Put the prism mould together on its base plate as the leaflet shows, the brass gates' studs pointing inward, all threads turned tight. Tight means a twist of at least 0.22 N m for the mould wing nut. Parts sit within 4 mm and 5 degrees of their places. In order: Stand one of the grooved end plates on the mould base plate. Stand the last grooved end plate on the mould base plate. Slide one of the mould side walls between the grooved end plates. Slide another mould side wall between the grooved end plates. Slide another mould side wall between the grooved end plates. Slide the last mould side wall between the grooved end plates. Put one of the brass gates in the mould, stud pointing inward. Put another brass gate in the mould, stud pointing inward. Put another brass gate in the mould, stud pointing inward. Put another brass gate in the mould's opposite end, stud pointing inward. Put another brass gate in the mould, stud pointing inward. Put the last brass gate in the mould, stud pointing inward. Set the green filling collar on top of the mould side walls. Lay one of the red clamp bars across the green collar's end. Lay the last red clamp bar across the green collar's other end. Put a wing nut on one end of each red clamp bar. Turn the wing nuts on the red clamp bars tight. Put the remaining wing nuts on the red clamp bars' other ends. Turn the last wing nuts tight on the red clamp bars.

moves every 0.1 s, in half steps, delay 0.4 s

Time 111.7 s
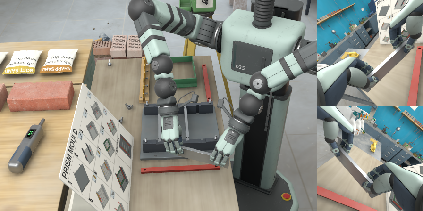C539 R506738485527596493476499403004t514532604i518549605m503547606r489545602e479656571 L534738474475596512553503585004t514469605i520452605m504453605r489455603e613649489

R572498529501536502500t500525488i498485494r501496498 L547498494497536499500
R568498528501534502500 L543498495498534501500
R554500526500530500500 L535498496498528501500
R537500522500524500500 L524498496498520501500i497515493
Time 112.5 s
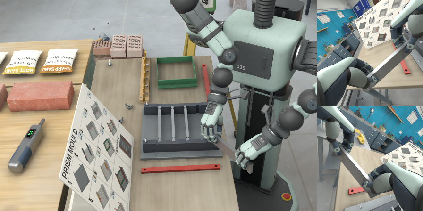C539 R535738495517596479431496427004t515532604i516550605m503547605r490544602e515642554 L553738472482596522588506547004t514469605i520452605m503453605r490454603e644658485

hold
B498501494
B494503482
B489505467
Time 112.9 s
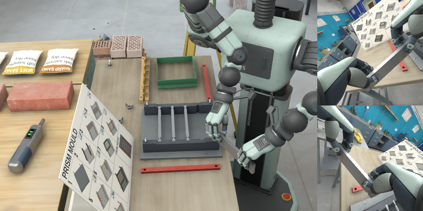C539 R538738496516596477427496432004t515532604i516550605m503547606r490544602e521642552 L555738472483596523591506542004t514469605i520452605m503453605r490454603e645658485

Rt497524489 B484507455
Lt500474488i497516493r500508496 B480508445
B478510436
B476511429
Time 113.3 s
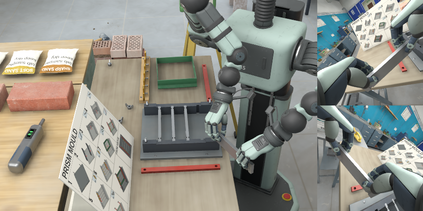C539 R537738498515596477426496433004t515532604i517550605m503547606r490544602e521642554 L553738473484596523592506540004t514469605i520452605m503453605r490454603e644658484

B475512424
Rt496524488 B474512423
Lt498474488i495517492r502508496 B474513424
B475512428
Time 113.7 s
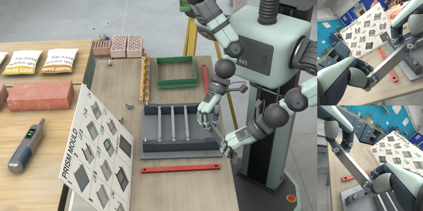C539 R531738512511596474416496446004t515532604i517550605m503547606r490544602e524641570 L543738485488596525597506525004t514469605i521452605m503453605r489455603e635658481

B477511434
Lt497473487i492518491m500505498r501506497 B480509441
B484507452
B488505464
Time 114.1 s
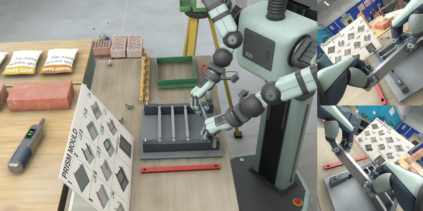C539 R526738533506596473406496466004t515532604i517550605m503547606r490544602e532642591 L531738504494596527600506503004t515469605i522452605m503453605r489456602e620658480

Rt495524488 B492503477
Lt497473487i496517492
hold
hold
